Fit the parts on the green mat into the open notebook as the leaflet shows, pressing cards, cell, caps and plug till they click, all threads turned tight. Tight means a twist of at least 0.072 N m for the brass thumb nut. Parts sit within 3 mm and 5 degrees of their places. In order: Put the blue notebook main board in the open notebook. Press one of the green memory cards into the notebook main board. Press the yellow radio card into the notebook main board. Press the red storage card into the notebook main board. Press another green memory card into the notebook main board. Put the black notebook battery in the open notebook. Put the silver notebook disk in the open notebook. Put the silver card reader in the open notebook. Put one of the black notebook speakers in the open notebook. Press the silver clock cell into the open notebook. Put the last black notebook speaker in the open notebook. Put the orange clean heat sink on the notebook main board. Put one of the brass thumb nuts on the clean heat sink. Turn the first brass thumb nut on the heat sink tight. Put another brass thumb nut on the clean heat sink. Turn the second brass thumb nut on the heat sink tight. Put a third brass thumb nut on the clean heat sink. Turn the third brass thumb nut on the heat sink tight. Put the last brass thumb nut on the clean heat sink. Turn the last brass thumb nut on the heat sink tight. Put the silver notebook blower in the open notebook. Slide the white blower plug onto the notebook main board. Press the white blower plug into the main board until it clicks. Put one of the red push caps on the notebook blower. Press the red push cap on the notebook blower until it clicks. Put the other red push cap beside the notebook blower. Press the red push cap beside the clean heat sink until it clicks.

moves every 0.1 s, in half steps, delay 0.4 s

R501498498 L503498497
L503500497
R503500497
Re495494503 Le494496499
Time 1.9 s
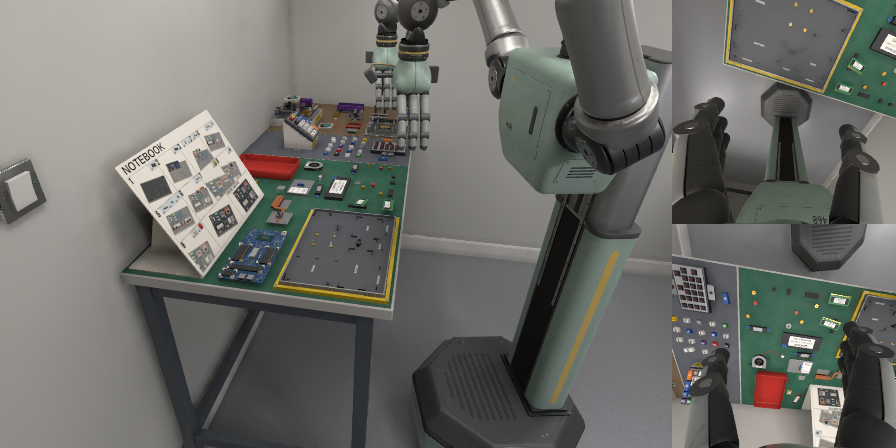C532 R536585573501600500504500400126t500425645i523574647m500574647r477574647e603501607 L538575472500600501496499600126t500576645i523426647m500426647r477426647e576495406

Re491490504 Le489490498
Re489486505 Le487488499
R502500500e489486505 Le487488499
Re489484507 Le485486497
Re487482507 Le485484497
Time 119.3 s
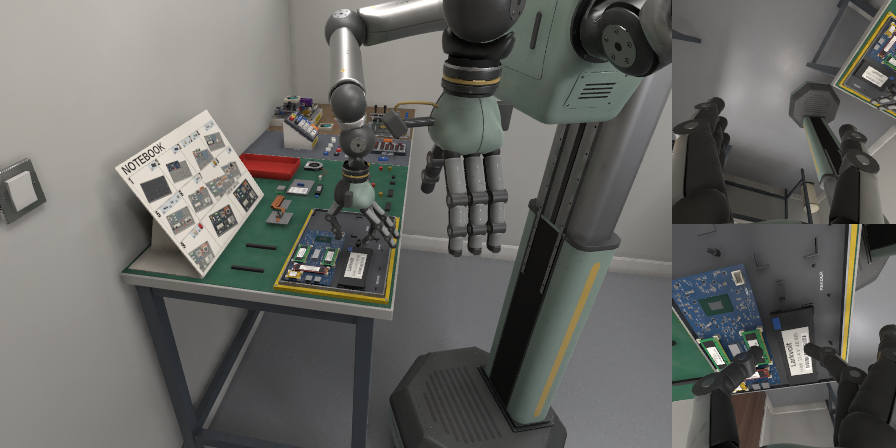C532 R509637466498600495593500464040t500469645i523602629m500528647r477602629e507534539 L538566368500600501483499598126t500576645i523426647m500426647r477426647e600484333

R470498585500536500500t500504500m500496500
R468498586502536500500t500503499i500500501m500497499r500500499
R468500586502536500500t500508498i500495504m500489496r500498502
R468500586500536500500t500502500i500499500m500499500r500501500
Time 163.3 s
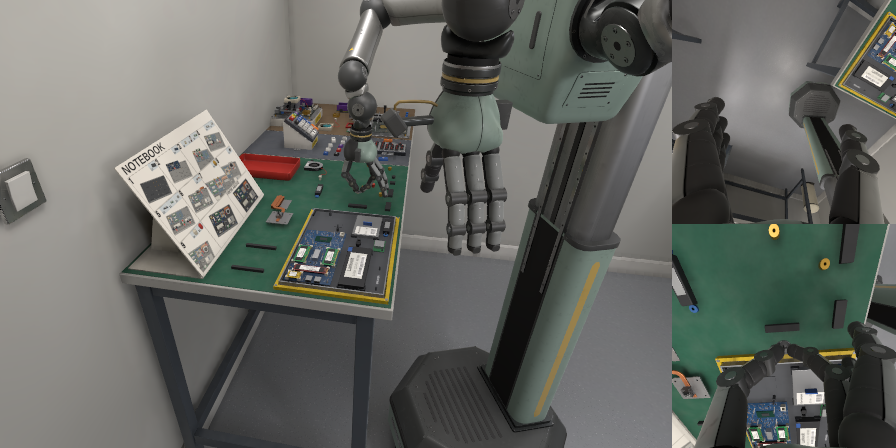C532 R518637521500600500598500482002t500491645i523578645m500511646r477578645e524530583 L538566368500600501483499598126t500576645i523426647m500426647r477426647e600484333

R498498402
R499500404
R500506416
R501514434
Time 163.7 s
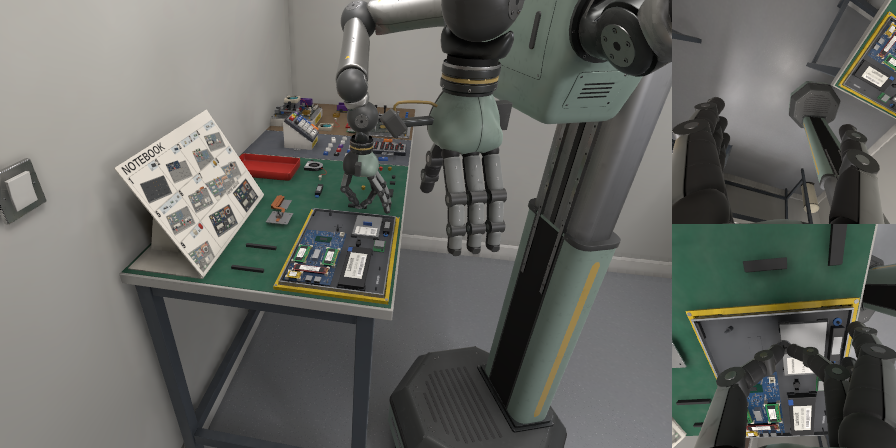C532 R517637499500600500598500482002t500491645i523578645m500511646r477578645e512533562 L538566368500600501483499598126t500576645i523426647m500426647r477426647e600484333

R500526462
R501534486
R502524500
hold
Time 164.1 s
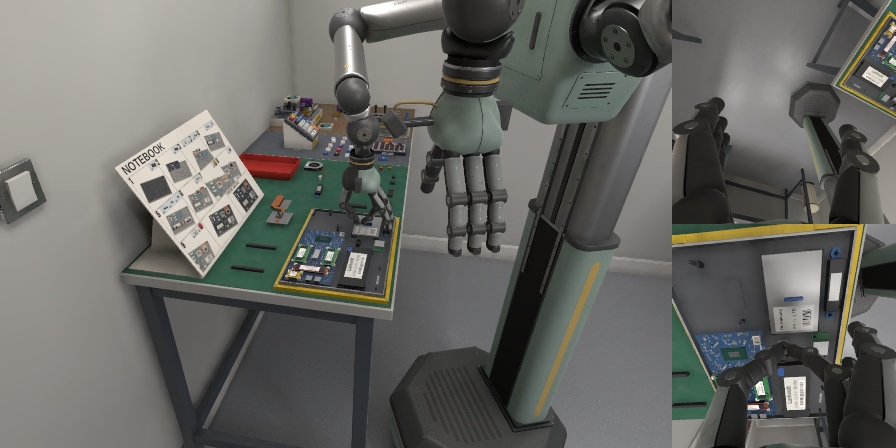C532 R517638479500600501598500482002t500491645i523578645m500511646r477578645e508536543 L538566368500600501483499598126t500576645i523426647m500426647r477426647e600484333

hold
hold
hold
hold
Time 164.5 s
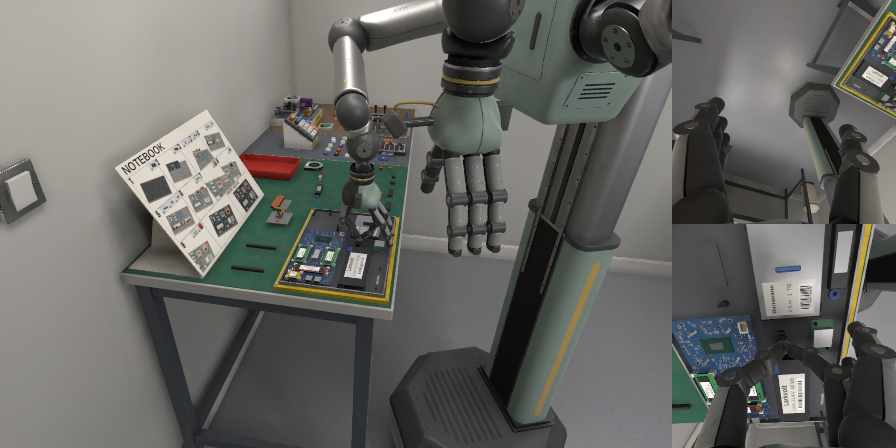C532 R516643475500600500598500482002t500491645i523578645m500511646r477578645e508540541 L538566368500600501483499598126t500576645i523426647m500426647r477426647e600484333

hold
R502498504
hold
hold
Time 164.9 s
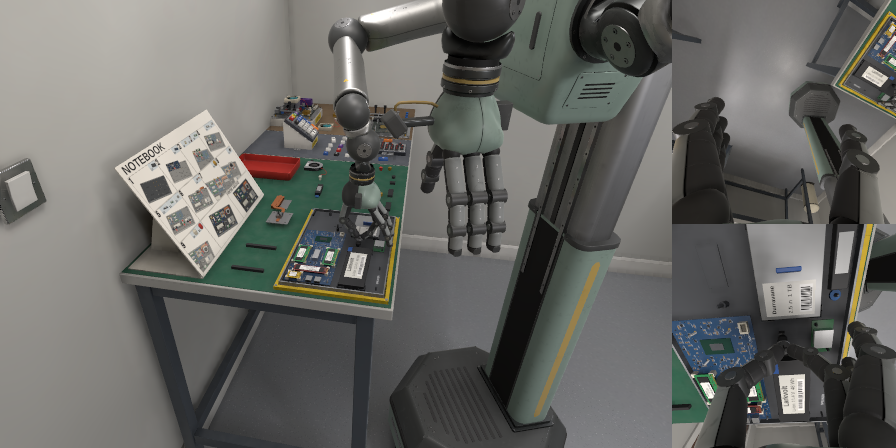C532 R516643475500600500598500482002t500491645i523578645m500511646r477578645e508540541 L538566368500600501483499598126t500576645i523426647m500426647r477426647e600484333

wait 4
R500504504
R499510506498500498500
R499510506
R500508504
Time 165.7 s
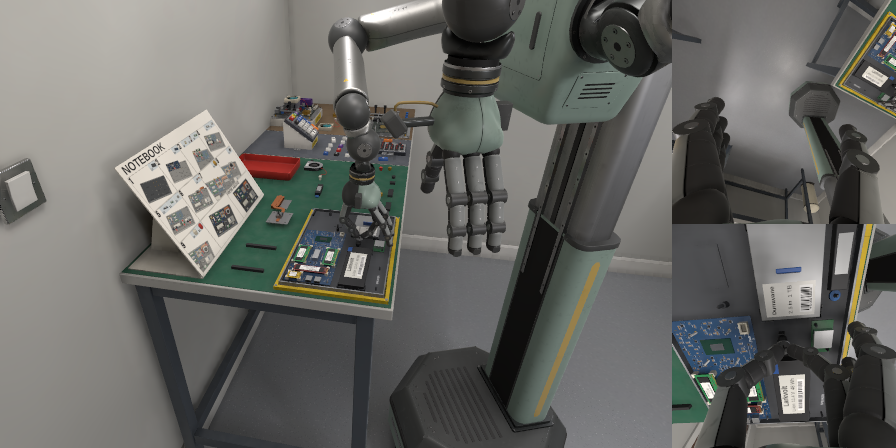C532 R516643475500600500598500482002t500491645i523578645m500511646r477578645e508540541 L538566368500600501483499598126t500576645i523426647m500426647r477426647e600484333

R500506502
R500506502
hold
R502502502
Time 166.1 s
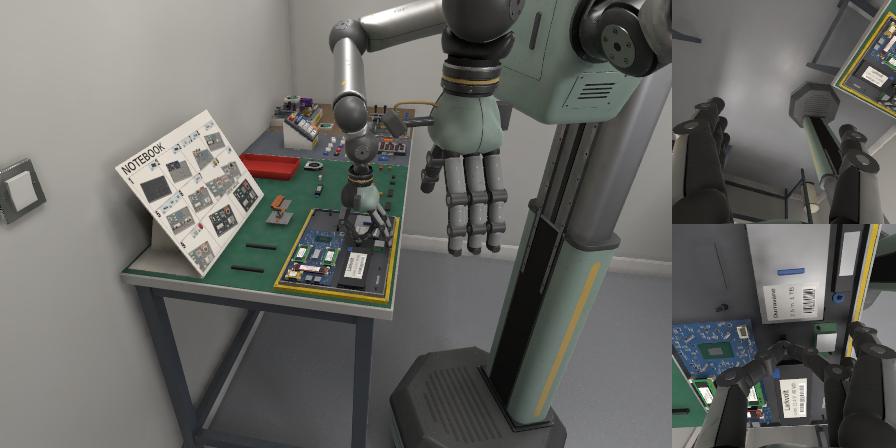C532 R516645476501600499598499482002t500491645i523578645m500511646r477578645e509541542 L538566368500600501483499598126t500576645i523426647m500426647r477426647e600484333

hold
hold
hold
hold
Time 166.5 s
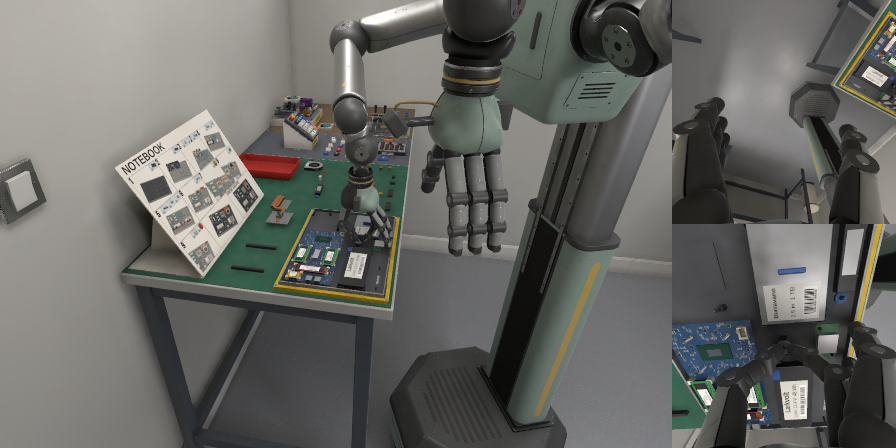C532 R516646476501600499598499482002t500491644i523578645m500511646r477578645e509541542 L538566368500600501483499598126t500576645i523426647m500426647r477426647e600484333

hold
R502510502
R502518504
R502524502
R502530502
R502532502
R502528504
R502516504
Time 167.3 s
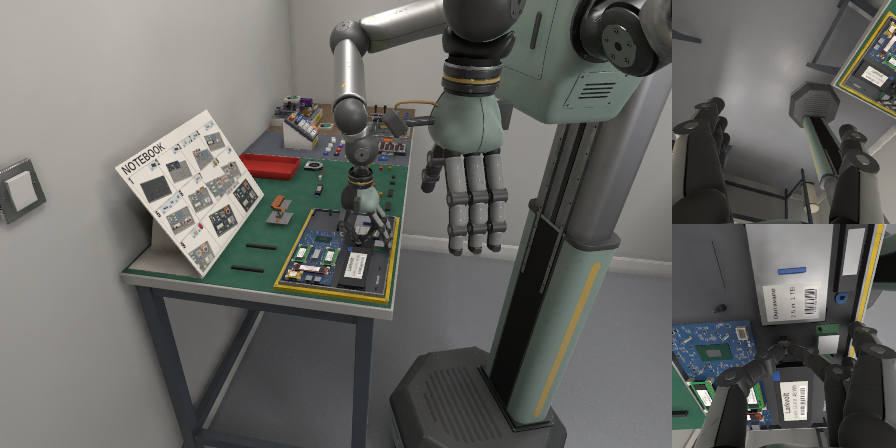C532 R516646476500600499598500482002t500492644i523578645m500512646r477578645e509541542 L538566368500600501483499598126t500576645i523426647m500426647r477426647e600484333

R502502502
R504500502
hold
hold
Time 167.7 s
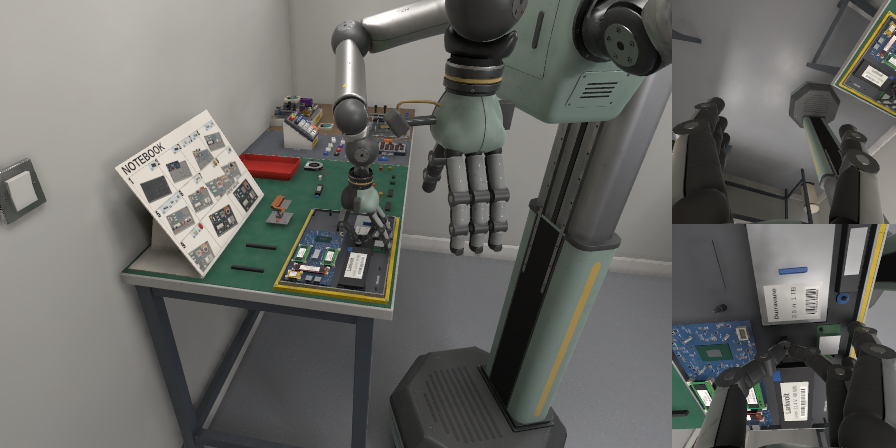C532 R516647476500600499598500482003t500492643i523578645m500513645r477578645e509542542 L538566368500600501483499598126t500576645i523426647m500426647r477426647e600484333

hold
R502502502
hold
hold
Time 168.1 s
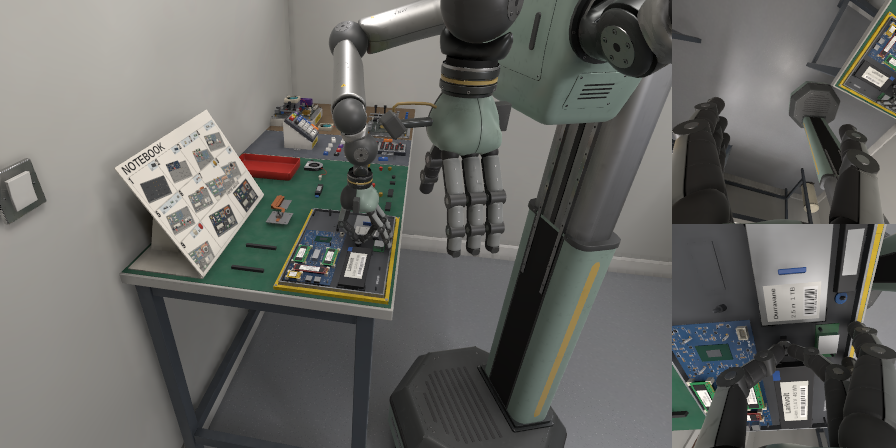C532 R516646476501600499598499482002t500492644i523578645m500512646r477578645e509542542 L538566368500600501483499598126t500576645i523426647m500426647r477426647e600484333

Rt500506497i500502499m500489495r500502499
Rt500500499i500512494m500495498r500511494
Rt500493500i500514492m500502500r500518489
Rt500491501i500517489m500505501
Rt500490501i500513491m500506501r500513491
Rt500491501i500511491m500506501r500510492
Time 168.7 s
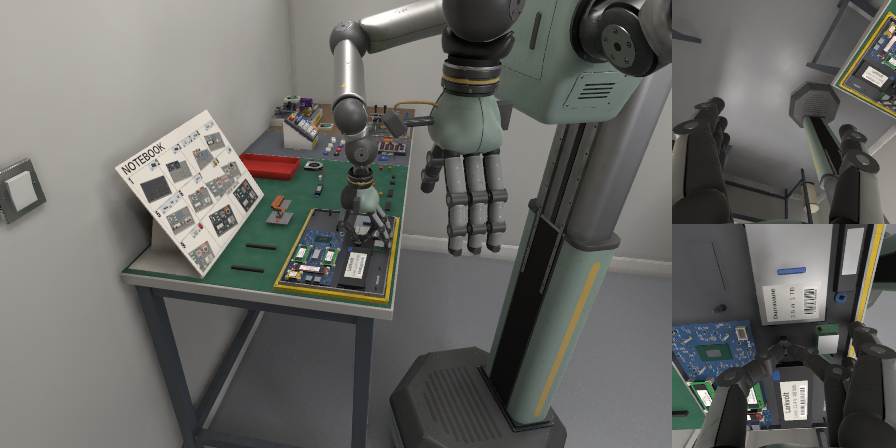C532 R516646476501600499598499482002t500491644i523579645m500511646r477579645e509541542 L538566368500600501483499598126t500576645i523426647m500426647r477426647e600484333

Rt500496501i500507494m500504501
Rt500499500m500501500
R502486502t500501500m500499500e496486496
R502464502
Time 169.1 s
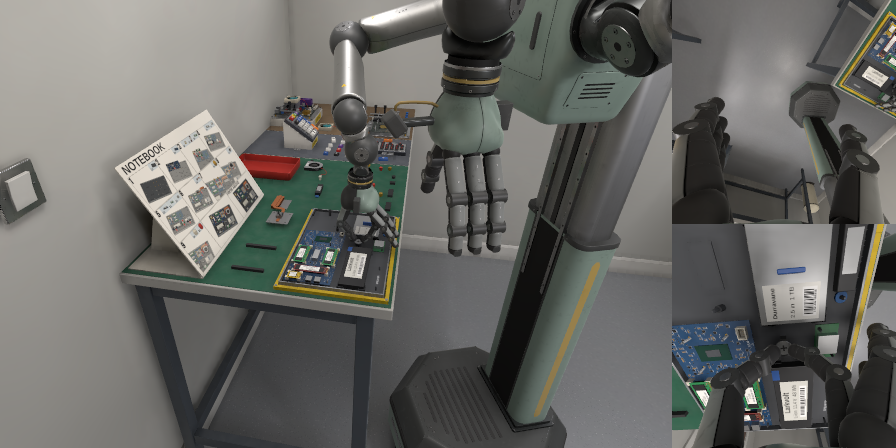C532 R516647476501600499598499482013t500484645i523597634m500515646r477597634e509542542 L538566368500600501483499598126t500576645i523426647m500426647r477426647e600484333

R496452519t500497500m500503500
R486456546
R477472571
R471488589500498500500
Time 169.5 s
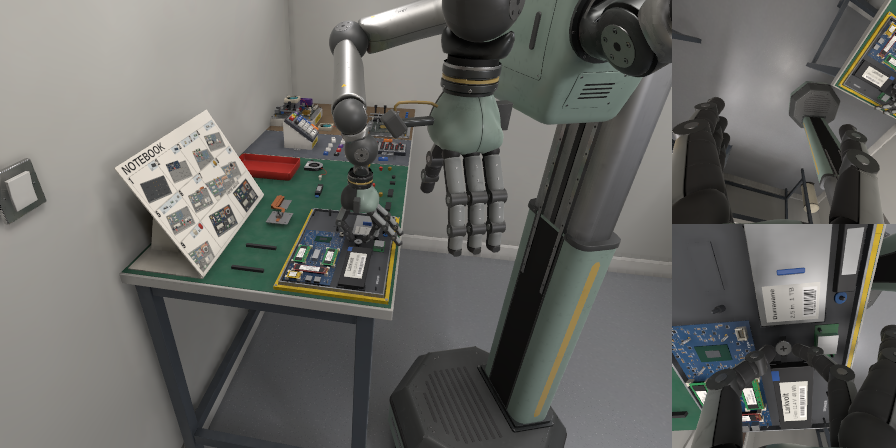C532 R516645476501600499598499482018t500481645i523602629m500517647r477602629e508539542 L538566368500600501483499598126t500576645i523426647m500426647r477426647e600484333

R469498597
R467498598500498500500
R467498598500498500500e532476575
R467500596500498500500
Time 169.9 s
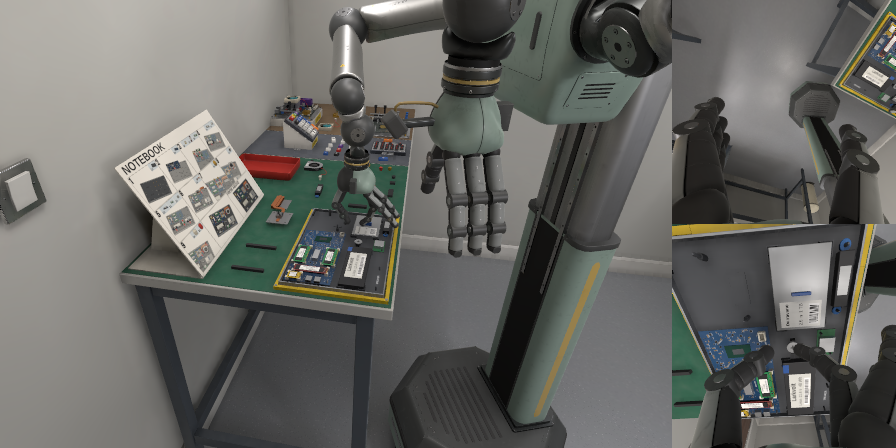C532 R512637487501600499598499482023t500479645i523602629m500519647r477602629e510533556 L538566368500600501483499598126t500576645i523426647m500426647r477426647e600484333

R467500596500498500500
R467500598
R466498600500498502500
R469498595
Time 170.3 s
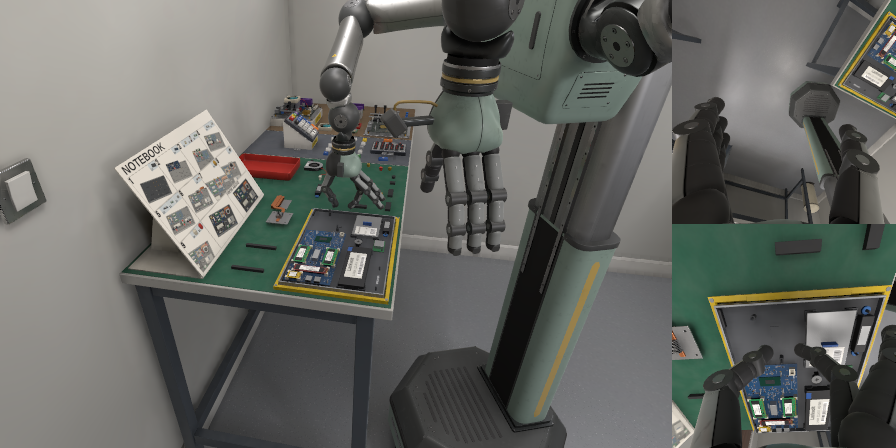C532 R504637508501600499599499484024t500478645i523602629m500520647r477602629e518529574 L538566368500600501483499598126t500576645i523426647m500426647r477426647e600484333

R469498595500498500500
R467498594e529484533
R470504587
R475512573502498502500
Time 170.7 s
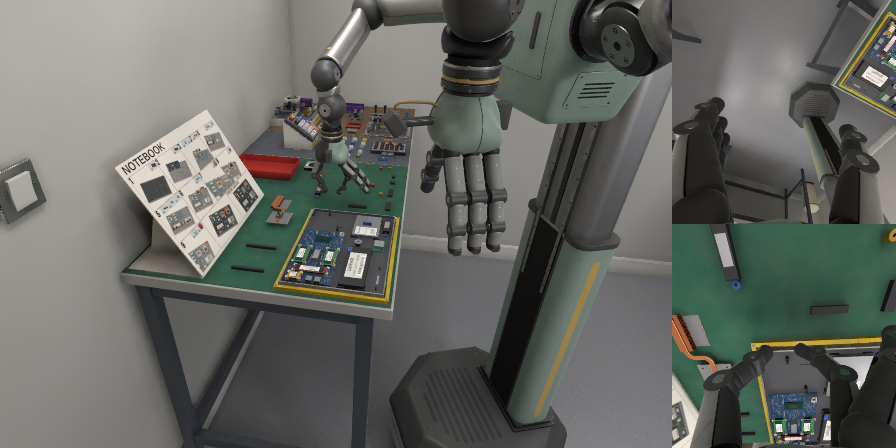C532 R497637529501600499599499485024t500478645i523602629m500520647r477602629e527526587 L538566368500600501483499598126t500576645i523426647m500426647r477426647e600484333

R485524550
R493534527
R499530508500500500500
R502512500
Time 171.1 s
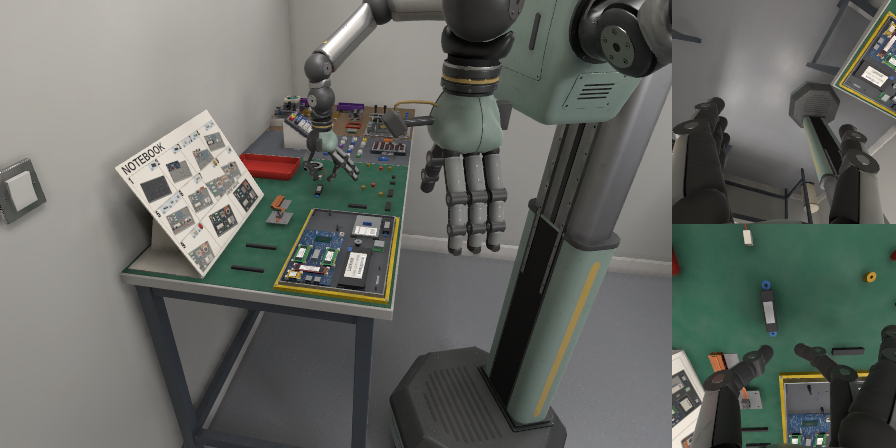C532 R489638549501600499599499486024t500478645i523602629m500520647r477602629e533524593 L538566368500600501483499598126t500576645i523426647m500426647r477426647e600484333

hold
hold
R502498500
hold
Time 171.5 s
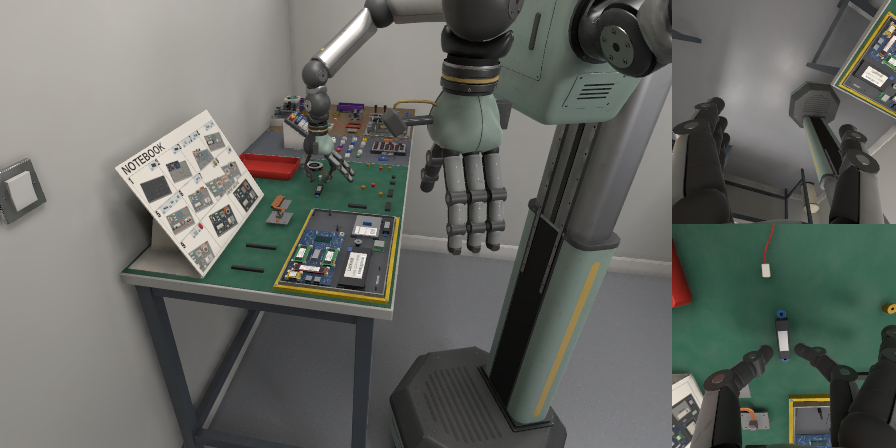C532 R487644554501600499599499487024t500478645i523602629m500520647r477602629e533527593 L537566368500600501483499598126t500576645i523426647m500426647r477426647e600484333

hold
hold
R502498498
hold
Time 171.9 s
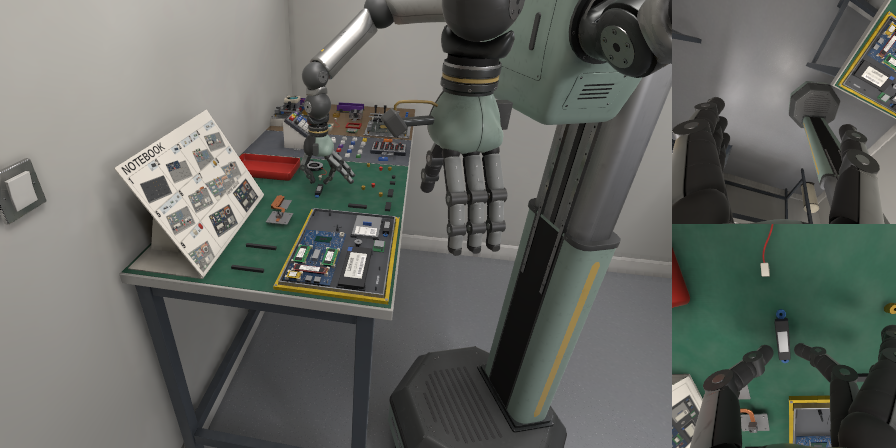C532 R487644554501600499599499487024t500478645i523602629m500520647r477602629e533527593 L538566368500600501483499598126t500576645i523426647m500426647r477426647e600484333

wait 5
R502512500
R502522500
R504520500
R502512502
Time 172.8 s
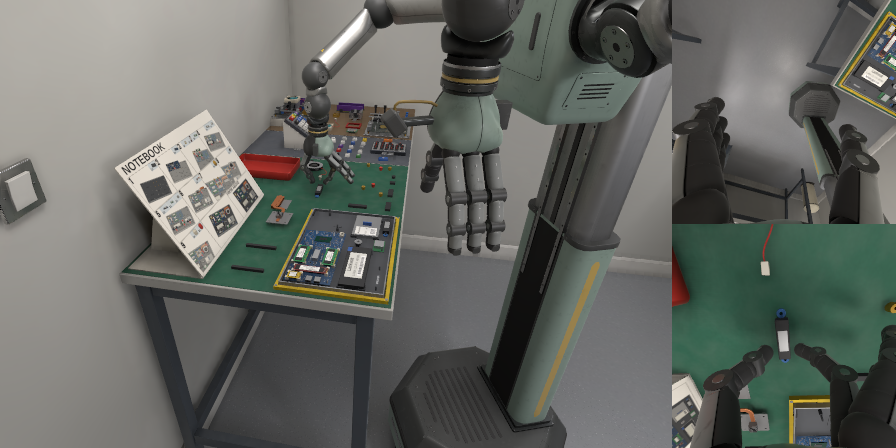C532 R487644554501600499599499487024t500478645i523602629m500520647r477602629e533527593 L538566368500600501483499598126t500576645i523426647m500426647r477426647e600484333

hold
R502500500
Rt500502500m500498500
Rt500505500m500494500
